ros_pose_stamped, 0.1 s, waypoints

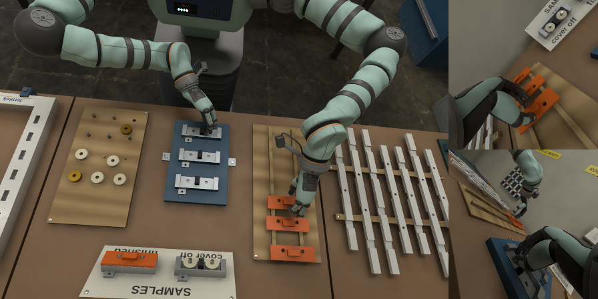R 435 60 36, 39 27 -88, 73 49 47, 1, tips 13 32 104, 20 46 105, 5 46 104. L 634 282 50, 0 -1 -100, -100 -3 0, 26, tips 12 -20 104, 20 -58 105, 5 -59 106. Camera 816 52 677, -44 8 -90, -5 99 11
right_pose: {position: {x: 0.4347, y: 0.0601, z: 0.0362}, orientation: {x: 0.453, y: 0.857, z: 0.218, w: 0.112}}
right_gripper: {position: 0.0011}
right_thumb: {thumb_x: 0.0126, thumb_y: 0.0324, thumb_z: 0.1036}
right_index: {index_x: 0.0196, index_y: 0.0462, index_z: 0.1048}
right_middle: {middle_x: 0.0053, middle_y: 0.0460, middle_z: 0.1043}
left_pose: {position: {x: 0.6339, y: 0.2822, z: 0.0502}, orientation: {x: 0.718, y: -0.696, z: 0.003, w: 0.003}}
left_gripper: {position: 0.0259}
left_thumb: {thumb_x: 0.0121, thumb_y: -0.0201, thumb_z: 0.1045}
left_index: {index_x: 0.0201, index_y: -0.0585, index_z: 0.1052}
left_middle: {middle_x: 0.0051, middle_y: -0.0588, middle_z: 0.1056}

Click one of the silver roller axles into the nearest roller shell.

right_pose: {position: {x: 0.4358, y: 0.0591, z: 0.0351}, orientation: {x: 0.459, y: 0.869, z: 0.161, w: 0.085}}
right_gripper: {position: 0.0000}
right_thumb: {thumb_x: 0.0128, thumb_y: 0.0353, thumb_z: 0.1028}
right_index: {index_x: 0.0201, index_y: 0.0446, index_z: 0.1043}
right_middle: {middle_x: 0.0053, middle_y: 0.0452, middle_z: 0.1039}
left_pose: {position: {x: 0.6341, y: 0.2819, z: 0.0499}, orientation: {x: 0.715, y: -0.699, z: 0.002, w: 0.007}}
left_gripper: {position: 0.0263}
left_thumb: {thumb_x: 0.0122, thumb_y: -0.0198, thumb_z: 0.1045}
left_index: {index_x: 0.0204, index_y: -0.0588, index_z: 0.1052}
left_middle: {middle_x: 0.0050, middle_y: -0.0589, middle_z: 0.1055}
